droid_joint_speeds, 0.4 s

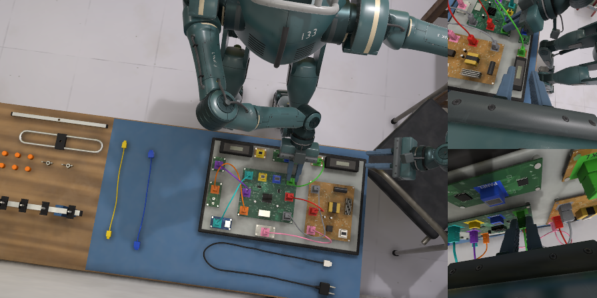R joints 97 -13 -120 98 -131 81 126, 433 106 53, 72 -1 -69, 1 100 0, 13. L joints 66 88 -71 106 136 -73 98, 371 308 159, 0 -75 -66, -100 0 -1, 26. Torso joints 316. Base. Camera 666 -87 1420, -21 -2 -98, -14 99 1

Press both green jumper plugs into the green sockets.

[0.00, 0.00, 0.00, 0.00, 0.01, 0.00, -0.01, 0.74, 0.00, 0.00, 0.00, 0.00, 0.00, 0.00, 0.00, 0.77, 0.001, 0.000, 0.000, 0.000]
